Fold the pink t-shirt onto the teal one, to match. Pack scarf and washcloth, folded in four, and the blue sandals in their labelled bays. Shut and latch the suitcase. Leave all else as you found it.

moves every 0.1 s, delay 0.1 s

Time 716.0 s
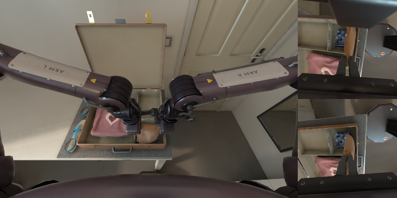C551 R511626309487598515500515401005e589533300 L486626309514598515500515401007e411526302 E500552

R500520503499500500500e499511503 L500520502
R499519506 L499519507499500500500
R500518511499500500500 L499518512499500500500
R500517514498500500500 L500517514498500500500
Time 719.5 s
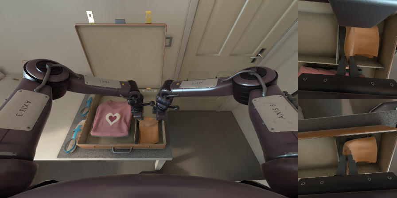C551 R510663340486599501500501400005e574553307 L486663340514599500499500400007e425548309 E500552

R500482482501500500500 L499482482501499500500
R499480481502500500500 L499480481
R499480481 L499480481501500500500
R500479483501500500500 L500480483
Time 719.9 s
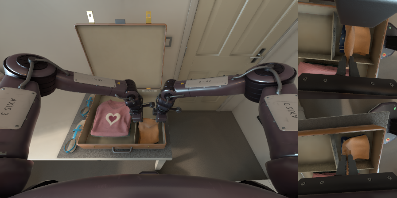C551 R510654332486599503500503400005e579549306 L486654332514599502500502400007e419543308 E500552

R500479483501500500500 L500480483501500500500
R500479482501500500500 L500479482e492486496
R500479481501500500500e506487497 L499479481501500500500e494486496
R500479481501500500500 L499478481501500500500
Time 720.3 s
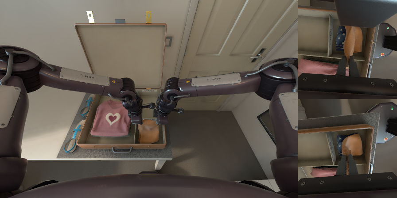C551 R510645325486599505499505400005e584543304 L486646325514599504500504400007e415537306 E500552

R500478482501500500500 L500477482502500500500
R500478486501500500500 L500478486
R500476491501500500500 L501477491501500500500
R500474497 L501474497
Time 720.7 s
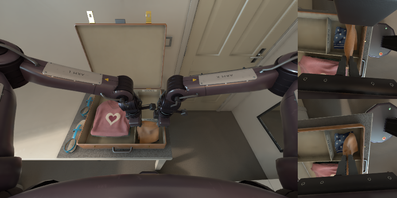C551 R510636320486599507500507400005e587538302 L486636320514599506500507400007e412532304 E500552

R500473502 L500472502e498485495
R500474506 L500474506e499484495
R500478509 L500478509
R500486514 L499486514499500500500
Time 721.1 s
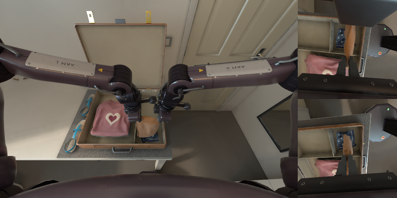C551 R510625323486599507499507400005e588533300 L486625323514599507500507400007e410525302 E500552

R500493519499500500500e494495502 L500493520498500500500
R499497525498500500500e491496504 L500498525
R500499527498500500500 L500499527498500500500
R500501523498500500500 L500501523498500500500
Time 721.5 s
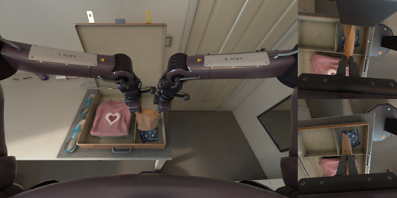C551 R510623334486599504499504400005e585531301 L486623335514599503500503400007e413525303 E500552

R500503517498500500500 L500503516498500500500
R500506510498500500500 L499506510498500500500
R500508506498500500500 L499508506498500500500
R500506503 L500506502
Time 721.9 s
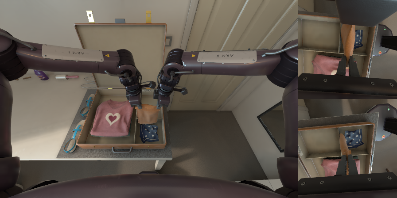C551 R510626339486599501500501400005e582533303 L486626339514599500500500400007e416527304 E500552

hold
L500499499
hold
hold
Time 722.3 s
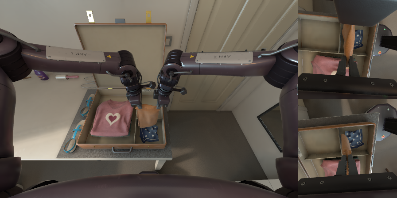C551 R510626339486599501500500400005e581533304 L486626339514599500500500400007e416528305 E500552

hold
hold
R499499499
hold
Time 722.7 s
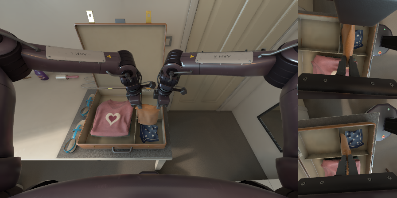C551 R510626339486599501499501400005e581533303 L486626339514599500500500400007e416528305 E500552

hold
hold
hold
hold
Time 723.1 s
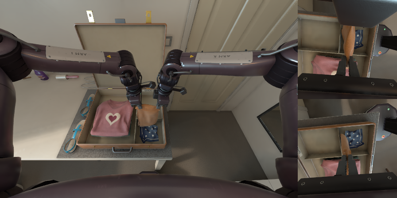C551 R510626339486599501500501400005e581533304 L486626339514599500500500400007e416528305 E500552

hold
hold
hold
hold
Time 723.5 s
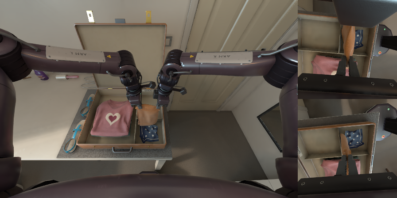C551 R510626339486599501500501400005e581533304 L486626339514599500500500400007e416528305 E500552

hold
hold
hold
hold
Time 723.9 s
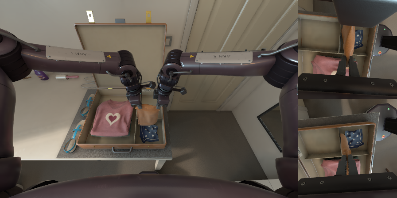C551 R510626339486599501500501400005e581533304 L486626339514599500500500400007e416528305 E500552

hold
hold
hold
hold
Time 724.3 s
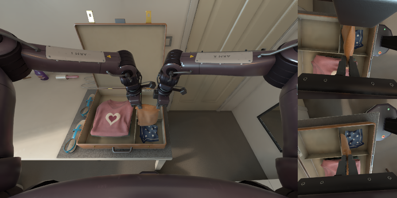C551 R510626339486599501500501400005e581533304 L486626339514599500500500400007e416528305 E500552

hold
R500500499 L500500499
R500504501 L500504502
R501509503499500499500 L500508504
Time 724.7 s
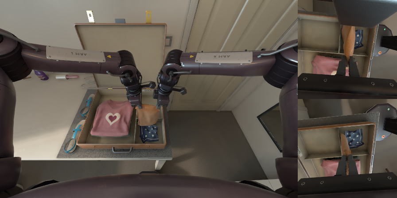C551 R510627340486599501500501400005e581534304 L486627340514599500500500400007e417528305 E500552

R501512502 L500512502
R500514499499500500500 L500514499499501500500
R500515493499500500500 L500514493e505506503
R501513487498500500500 L500513487498500500500
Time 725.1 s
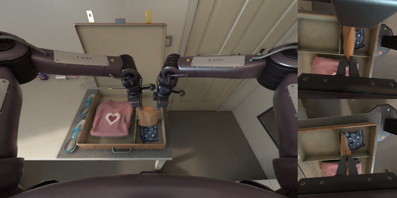C551 R510633340486599499500499400005e579537304 L486633340514599499499499400007e418531306 E500552

R501510482498500500500 L500510483
R500508481498500500500 L500508481498500500500
R500507482498500500500e501501500 L500507481498500500500
R500507482498500500500e501502500 L500508482498500500500
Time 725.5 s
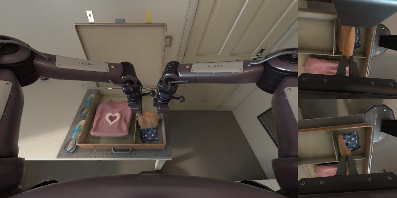C551 R510638333486599496500495400005e581539305 L486638333514599496499496400007e417533306 E500552

R500509483 L500509484498500500500
R500511484499500500500 L500511484
R500512486 L500512485
R500513486499500500500 L500513486499500500500
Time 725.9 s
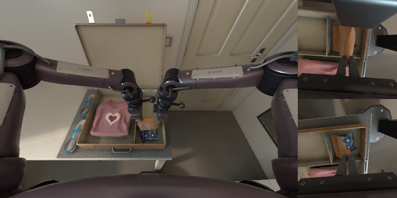C551 R510642326486599494500494400005e582542304 L486643326514599494499494400007e416536306 E500552

R500514486 L499513487
R500514487 L499514487
R500514487 L500514487
R500514487 L500514487
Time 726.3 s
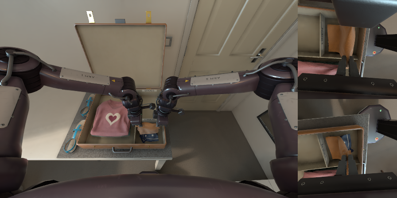C551 R510649321486599493500493400005e582546304 L486649321514599493499493400007e416541307 E500552

R501514488 L500514488e504506502
R501514489 L500514489
R500514489 L500515489
R500515489501500500500 L500515489501500500500
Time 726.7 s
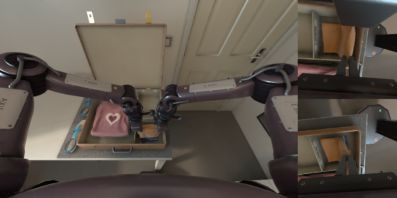C551 R510656316486599493500493400005e582550304 L486656316514599493499493400007e417544308 E500552

R500514490 L500513490
R500512491 L500512491
R500509493 L500510493
R500507495 L500507494
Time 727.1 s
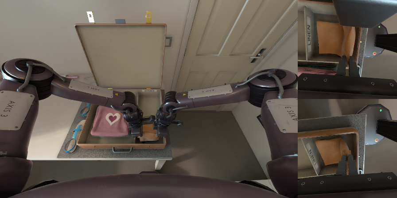C551 R510662313486599494500494400005e582554304 L486662313514599494499494400007e417548308 E500552

R500504497 L500503497
hold
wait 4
R500500499 L500500499
R499504499e496499502 L499504498500499500500
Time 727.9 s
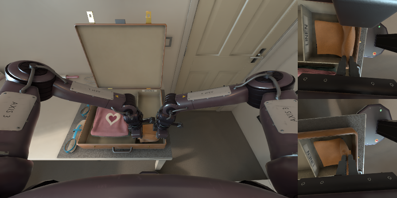C551 R510663312486599494500494400005e582555304 L486663312514599494499494400007e417549308 E500552

R499509499500499500500 L499509498
R499512501 L499513499499499500500
R498514503499499500500 L499515501498498500500e499519498
R499514506497499500500 L499515503498498500500
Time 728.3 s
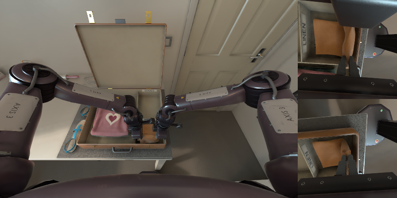C551 R510667313486599494501494400005e579557305 L486667313514599493501493400007e417554308 E500552

R499513509497499500500 L499513507498499500500
R500512511498499500500 L500512511497499499500
R500512512498499500500 L499511513497499499500
R500511512497499500500 L499511512498499500500
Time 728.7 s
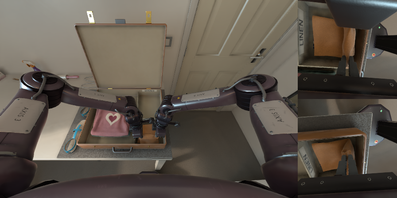C551 R510673317487599489502490401005e575560306 L485674317515598490503489401007e419559307 E500552

R500511512497499500500 L500511511498499500500
R500510512498499500500 L500510511498499500500
R500510512498499500500 L500510511498499500500
R500510512 L500510511498499500500
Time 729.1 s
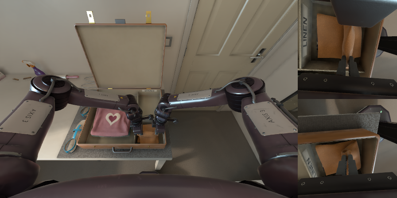C551 R510678323487598485504485401005e570564306 L485679322515598486504486401007e423562308 E500552

R500510512498500500500 L500510512498500500500
R500510512 L500510512498500500500
R500511512499500500500 L499510512
R500510511 L500510511
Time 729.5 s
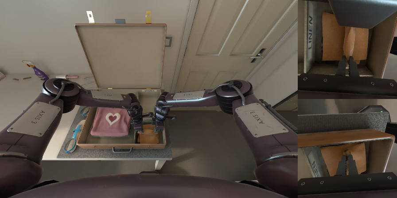C551 R510683329487598482504483402005e564567307 L485683328515597483505483402006e428566308 E500552

R500508510499500500500 L500509509499500500500
R500506507 L500506508
R500504505 L500504505
R500502502 L500502502
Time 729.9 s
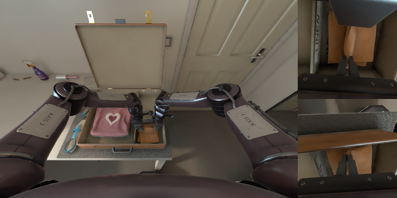C551 R510687333487597481504481402005e559570306 L486687332515597482505481402006e433569307 E500552

hold
L500499499
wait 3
R501500499
hold
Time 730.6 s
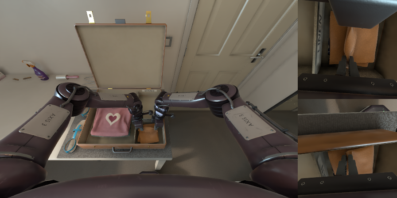C551 R510688334487597481504481402005e559570306 L485688333515597483505482402006e433569307 E500552

hold
hold
hold
R501500499500499500509 L500500500499500500507
R501500500500499500517 L500500501499500500516
